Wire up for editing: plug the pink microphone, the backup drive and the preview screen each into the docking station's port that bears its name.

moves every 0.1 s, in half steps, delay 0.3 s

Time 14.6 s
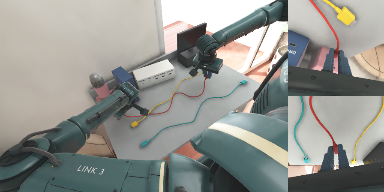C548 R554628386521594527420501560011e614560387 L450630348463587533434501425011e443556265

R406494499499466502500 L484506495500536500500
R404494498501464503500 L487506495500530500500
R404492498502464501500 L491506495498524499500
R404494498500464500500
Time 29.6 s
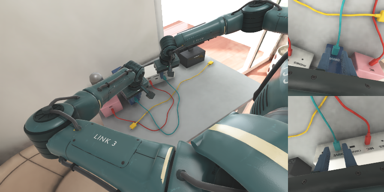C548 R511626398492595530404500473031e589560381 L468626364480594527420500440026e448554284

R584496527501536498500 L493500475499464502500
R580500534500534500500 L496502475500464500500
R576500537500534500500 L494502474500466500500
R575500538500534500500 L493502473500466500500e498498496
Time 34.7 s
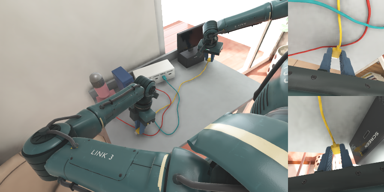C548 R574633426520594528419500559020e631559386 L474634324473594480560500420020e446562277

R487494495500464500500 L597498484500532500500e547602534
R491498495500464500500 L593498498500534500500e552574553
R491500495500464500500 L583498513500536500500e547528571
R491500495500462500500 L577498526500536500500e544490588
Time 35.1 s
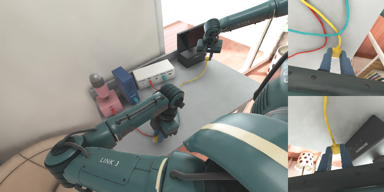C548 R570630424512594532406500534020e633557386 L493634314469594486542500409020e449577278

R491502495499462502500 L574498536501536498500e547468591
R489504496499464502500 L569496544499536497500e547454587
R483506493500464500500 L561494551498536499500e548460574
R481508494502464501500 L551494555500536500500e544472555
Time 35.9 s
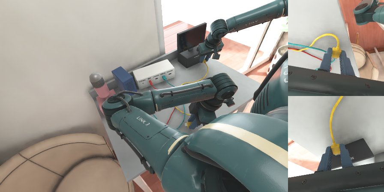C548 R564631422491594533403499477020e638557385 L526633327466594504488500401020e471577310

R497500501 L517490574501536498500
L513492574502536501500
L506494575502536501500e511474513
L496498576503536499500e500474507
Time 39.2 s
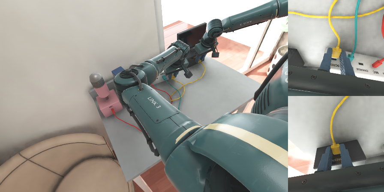C548 R559632427486594531409500459020e634558386 L517631400488592537404499471020e481566320

hold
hold
hold
L500504504
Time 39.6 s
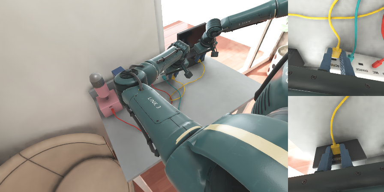C548 R559632427487594530409500459020e633558386 L517631400488592537404499471020e481566320

L499504506
hold
L499502502
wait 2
R496502507 L498502503
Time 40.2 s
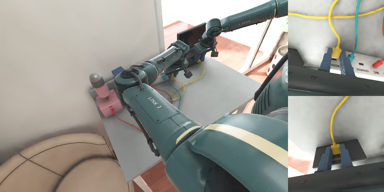C548 R559632427487594530409500459020e633558386 L517631400488592537404499471020e481567320

R498500503 L499502506
R498500499 L498502511
R499500497 L497500512
L496502511
L496504511
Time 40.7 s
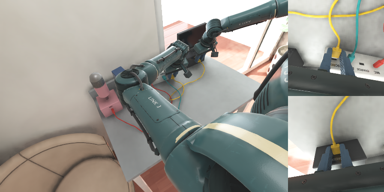C548 R559632427487594531409500459020e634558386 L516631402488592537404499471020e482567320

L495504513
L494506515
L495506513
L495506513
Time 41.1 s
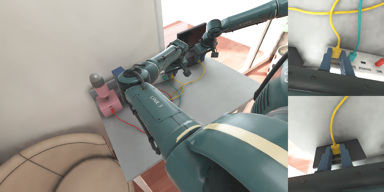C548 R559632427486594532409500459020e634558386 L516631403488592536404499471020e483567321

L495506513503500499500
hold
hold
L496504507
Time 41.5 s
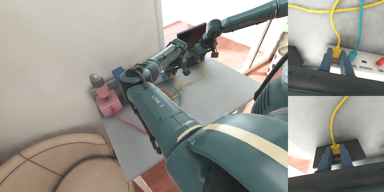C548 R559632427486594532409500459020e634558386 L516631404488593536404499471020e484567321

L498502503
L499502502
L501502498
hold
hold
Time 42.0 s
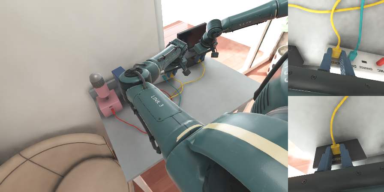C548 R559632427486594532409500459020e634558386 L516631404489592536404500471020e484567321

R498500499498500499515 L500502500500500500514
R500500500498500499510 L499502502500500500510
R499500502
R502496501 L502496501
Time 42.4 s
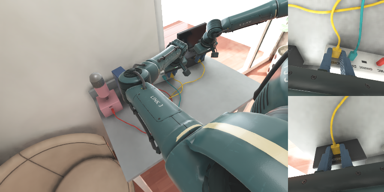C548 R559632427486594531409500459020e634558386 L516631404488592537404500471020e483567321

R503484495 L503484495
R507470488502500501510 L505468487500500500507
R512454475 L510454474e477468492
R519446463500500500510 L519446463500500500511e475464491
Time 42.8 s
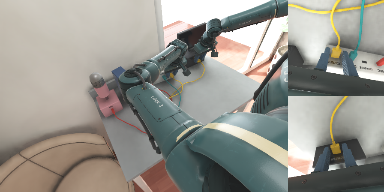C548 R559632427487594531409500459030e634558386 L516631404488592537404500471030e484567321

R526440455 L524442454e475466488
R532442449 L529442450e480464491
R534444446e547476483 L531442446
R531444446 L530442448e486470492
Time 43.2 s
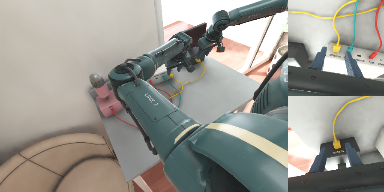C548 R563619419486594532409500459045e642552384 L520618396488592538404500471045e478560319

R526452455 L527450458
R522468466 L521466468
R512482484 L512480484
R503494495
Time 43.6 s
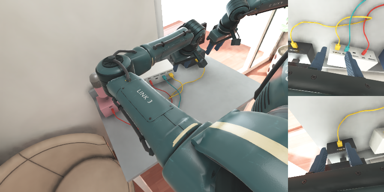C548 R569608409486594532409500459045e650548381 L526607386488592538404500471045e475553317

hold
hold
hold
hold
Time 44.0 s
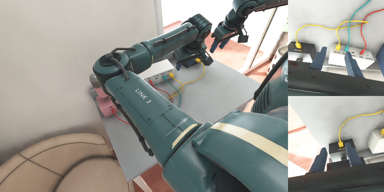C548 R571605405486594531409500459045e653547379 L528604383488592537404500471045e475552317

L501500498
L502498497
hold
hold
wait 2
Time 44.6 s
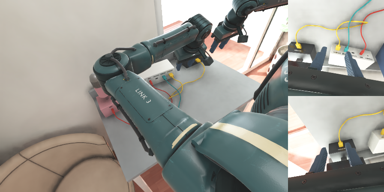C548 R571605405486594531409500459045e653547379 L528604382488592537404500471045e475551317

hold
hold
hold
hold
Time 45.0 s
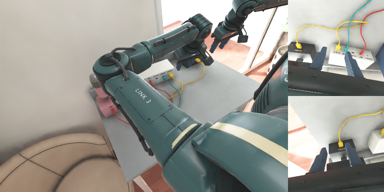C548 R571605405486594531409500459045e653547379 L528603382488592537404500471045e475551317

hold
hold
hold
hold
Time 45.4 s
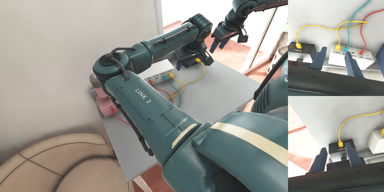C548 R571605405486594531409500459045e653547379 L528603382488592537404500471045e475551317

done
